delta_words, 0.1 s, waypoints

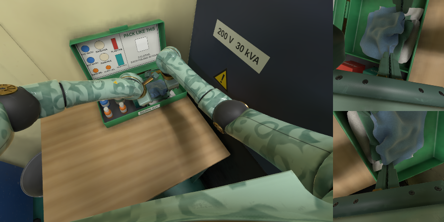R 14 546 502, 3 97 26, -36 -23 90, 2. L -86 548 459, 17 83 53, 41 43 -81, 2. Base. Head -11 56. Camera 616, 0 83 56, 100 0 0

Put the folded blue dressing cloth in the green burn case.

R right 1 down 2 near 2 tipnear 1 open 2 L right 2 down 3 near 3 tipnear 1 open 2 B500500499 E505499
